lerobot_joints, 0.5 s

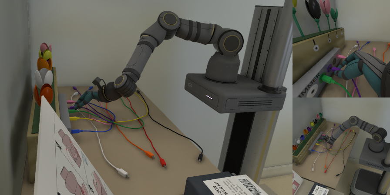R joints 19 75 40 81 51 -66 12, 658 -24 35, 76 3 -64, 3 -100 -1, 1, tips 14 31 104, 13 50 105, 6 38 53. Torso joints 588. Base. Camera 740 908 413, -34 -88 -33, -94 33 10
{"j1.pos": 18.8, "j2.pos": 75.1, "j3.pos": 39.7, "j4.pos": 81.5, "j5.pos": 51.5, "j6.pos": -65.9, "j7.pos": 11.9, "grip.pos": 1, "thumb_x.pos": 13.6, "thumb_y.pos": 30.6, "thumb_z.pos": 104.4, "index_x.pos": 13.2, "index_y.pos": 50.0, "index_z.pos": 104.9, "middle_x.pos": 5.5, "middle_y.pos": 37.8, "middle_z.pos": 52.8, "t1.pos": 588.2, "forward.pos": 0.0, "left.pos": 0.0, "turn_left.pos": 0.0}

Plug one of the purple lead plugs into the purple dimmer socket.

{"j1.pos": 18.0, "j2.pos": 76.1, "j3.pos": 39.7, "j4.pos": 78.8, "j5.pos": 52.0, "j6.pos": -65.1, "j7.pos": 10.5, "grip.pos": 0, "thumb_x.pos": 14.8, "thumb_y.pos": 43.7, "thumb_z.pos": 99.4, "index_x.pos": 15.7, "index_y.pos": 37.0, "index_z.pos": 100.1, "middle_x.pos": 5.5, "middle_y.pos": 37.8, "middle_z.pos": 52.7, "t1.pos": 588.2, "forward.pos": 0.0, "left.pos": 0.0, "turn_left.pos": 0.0}
